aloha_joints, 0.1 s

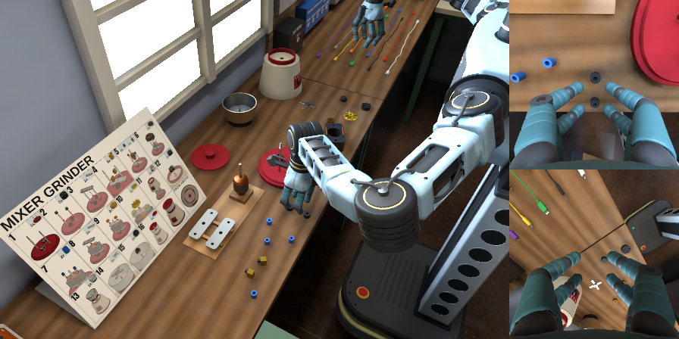R joints 69 75 -57 110 -91 103 68, 430 -355 201, 0 0 -100, -83 56 0, 36, tips 19 -26 131, 19 26 131, -19 26 131, -19 -26 131. L joints 65 78 -84 123 -105 77 -43, 372 301 45, 0 0 -100, 0 -100 0, 28, tips 19 22 131, 19 -22 131, -19 -22 131, -19 22 131. Torso joints 666. Base. Camera 148 926 815, 35 -62 -70, -87 -49 0
[1.129, 1.355, -1.466, 2.150, -1.833, 1.350, -0.751, 0.25, 0.019, 0.022, 0.131, 0.019, -0.022, 0.131, -0.019, -0.022, 0.131, -0.019, 0.022, 0.131, 1.196, 1.302, -0.997, 1.915, -1.591, 1.800, 1.181, 0.32, 0.019, -0.026, 0.131, 0.019, 0.026, 0.131, -0.019, 0.026, 0.131, -0.019, -0.026, 0.131, 0.666, 0.000, 0.000, 0.000]

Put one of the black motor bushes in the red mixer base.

[1.111, 1.338, -1.478, 2.131, -1.854, 1.330, -0.749, 0.25, 0.019, 0.022, 0.130, 0.019, -0.022, 0.131, -0.019, -0.022, 0.131, -0.019, 0.022, 0.131, 1.196, 1.302, -0.997, 1.914, -1.592, 1.800, 1.181, 0.32, 0.019, -0.026, 0.131, 0.019, 0.026, 0.131, -0.019, 0.026, 0.131, -0.019, -0.026, 0.131, 0.666, 0.000, 0.000, 0.000]
